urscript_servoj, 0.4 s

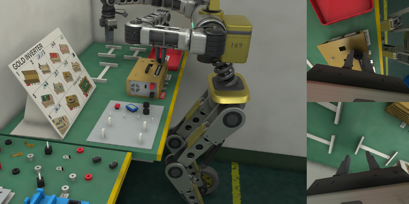R joints 94 45 -90 84 93 -93 10, 511 -251 137, 0 0 -100, -48 87 0, 47. L joints 90 -10 -91 104 90 -90 168, 243 -119 98, 1 0 -100, -81 58 -1, 24. Torso joints 359. Base. Camera 226 1440 710, 2 -88 -48, -100 -4 3
servoj([1.6478, 0.7815, -1.5682, 1.4585, 1.6219, -1.6293, 0.1728]) # right
rq_move(147) # right
servoj([1.5715, -0.1700, -1.5800, 1.8158, 1.5637, -1.5642, 2.9354]) # left
rq_move(200) # left
set_torso([0.359])
set_base([0.000, 0.000, 0.0000])

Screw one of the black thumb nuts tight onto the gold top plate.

servoj([1.6480, 0.7812, -1.5680, 1.4570, 1.6224, -1.6302, 0.1716]) # right
servoj([1.5622, -0.1696, -1.5916, 1.8170, 1.5527, -1.5562, 2.8358]) # left
rq_move(255) # left
set_base([0.000, 0.000, -0.0001])
